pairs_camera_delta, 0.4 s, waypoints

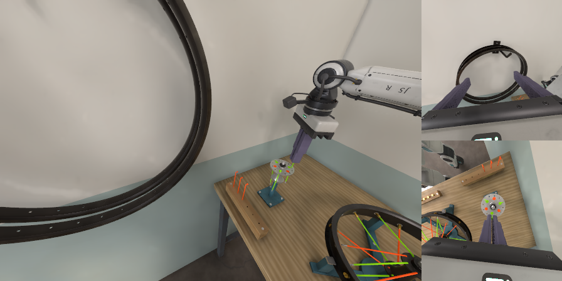R 287 59 477, 0 83 56, 10 -56 82, 4. L -289 -103 -156, -9 -25 96, 95 -32 1, 128. Base. Head 3 34. Camera 1391, 0 -82 -57

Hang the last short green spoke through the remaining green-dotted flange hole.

R: position x=+0 y=+23 z=+16 rotation rx=+0.1 ry=+0.0 rz=+0.0 grip=-4 | L: position x=+0 y=+0 z=+0 | base forward=+0 left=+0 turn_left=+0.0
